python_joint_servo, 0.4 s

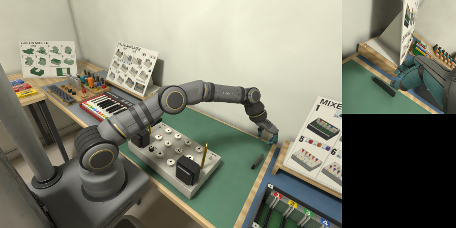R joints 16 61 -28 44 -6 54 74, 596 -359 134, 20 0 -98, -4 -100 -1, 19, tips 13 23 105, 18 55 105, 4 55 106. Torso joints 540. Base. Camera -90 -382 610, 66 51 -56, 64 -77 5
arm.servo_j([0.283, 1.065, -0.488, 0.760, -0.109, 0.935, 1.285])
arm.gripper.move(0.019)
arm.move_thumb(0.013, 0.023, 0.105)
arm.move_index(0.018, 0.055, 0.105)
arm.move_middle(0.004, 0.055, 0.106)
torso.move(0.540)
base.move(0.000, 0.000, 0.000)

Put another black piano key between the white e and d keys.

arm.servo_j([0.326, 1.266, -0.503, 0.617, -0.100, 0.909, 1.395])
arm.move_thumb(0.012, 0.024, 0.104)
arm.move_index(0.018, 0.056, 0.106)
arm.move_middle(0.003, 0.055, 0.106)
